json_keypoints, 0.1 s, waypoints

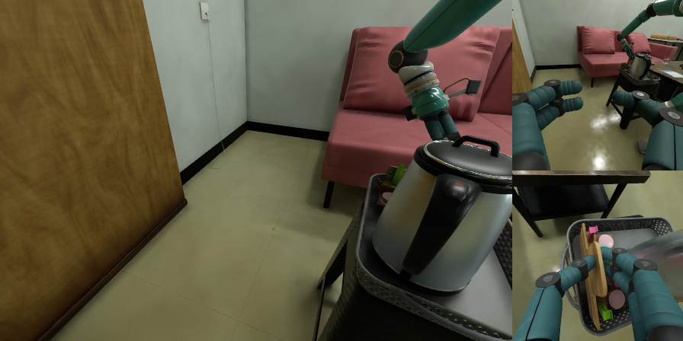R 216 -635 126, -66 10 -75, -20 93 30, 0, tips 0 -9 145, 12 8 146, -12 6 146. L 480 274 267, 11 -99 -6, -99 -11 4, 34, tips 0 26 130, 12 -25 131, -12 -25 130. Base. Head -39 32. Camera 154 -57 342, 66 -54 -52, -63 -78 0
{"right": {"points": [294.6, -646.8, 215.4, 217.6, -644.2, 122.9, 213.5, -625.6, 129.0], "thumb": [0.0, -9.4, 144.7], "index": [11.5, 7.8, 146.1], "middle": [-11.5, 5.8, 146.4]}, "left": {"points": [467.4, 393.1, 275.0, 453.5, 271.1, 268.5, 507.1, 277.1, 266.3], "thumb": [0.0, 25.9, 129.7], "index": [11.5, -25.4, 130.6], "middle": [-11.5, -24.9, 130.4]}, "base": [0.0, 0.0, 0.000], "head": [-0.680, 0.551]}

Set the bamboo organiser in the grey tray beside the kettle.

{"right": {"points": [296.2, -647.5, 209.9, 217.6, -644.5, 118.7, 213.5, -625.2, 125.2], "thumb": [0.0, 10.9, 134.5], "index": [11.5, -13.9, 133.4], "middle": [-11.5, -15.0, 134.5]}, "left": {"points": [467.4, 393.2, 274.2, 453.1, 271.1, 267.7, 507.9, 277.3, 266.0], "thumb": [0.0, 26.4, 130.3], "index": [11.5, -25.9, 130.7], "middle": [-11.5, -25.0, 130.3]}, "base": [0.2, 0.1, -0.001], "head": [-0.676, 0.551]}
